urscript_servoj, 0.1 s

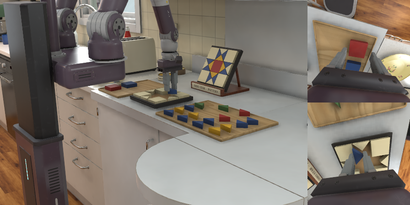R joints -21 32 35 88 -1 24 -67, 424 -48 67, 0 -1 -100, -100 2 0, 27. L joints 24 28 35 109 2 9 -24, 343 313 58, 1 0 -100, -5 100 0, 70. Torso joints 847. Base. Camera -618 -1460 499, 54 80 -27, 82 -57 -4
servoj([-0.3711, 0.5664, 0.6145, 1.5350, -0.0138, 0.4266, -1.1651]) # right
rq_move(181) # right
servoj([0.4173, 0.4807, 0.6060, 1.9011, 0.0430, 0.1487, -0.4148]) # left
rq_move(65) # left
set_torso([0.847])
set_base([0.000, 0.000, 0.0000])

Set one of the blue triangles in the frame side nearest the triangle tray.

servoj([-0.3682, 0.5650, 0.6155, 1.5366, -0.0139, 0.4250, -1.1678]) # right
rq_move(191) # right
servoj([0.4112, 0.4791, 0.6072, 1.9038, 0.0431, 0.1463, -0.4087]) # left
set_base([0.000, 0.000, 0.0001])
